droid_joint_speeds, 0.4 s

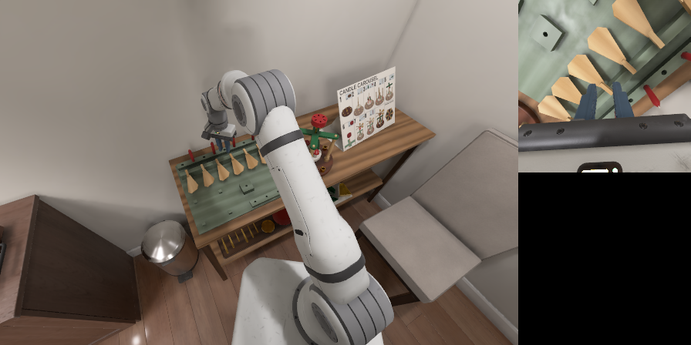R joints -36 49 76 -1 56 -134, 587 376 150, 0 -2 -100, 17 99 -3, 22. Torso joints 532. Camera -2 159 776, 61 7 -79, 12 -99 0

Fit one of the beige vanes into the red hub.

[-0.35, 0.24, -0.21, -0.01, -0.11, -0.68, 0.80, 0.000]
